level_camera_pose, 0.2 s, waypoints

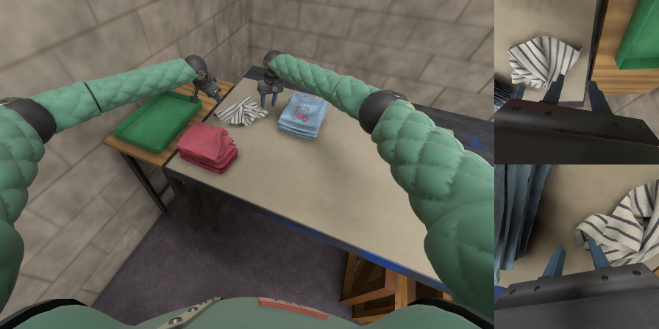R 102 651 876, -4 100 -1, -95 -4 -30, 45. L -147 586 836, 19 88 42, -79 -12 61, 46. Base. Head 0 52. Camera 1521, 0 79 61, 100 0 0
R526663469496600499405496470045 L463647459519588542421488561046 B500500500 E500500

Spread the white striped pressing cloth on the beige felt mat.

R526667469
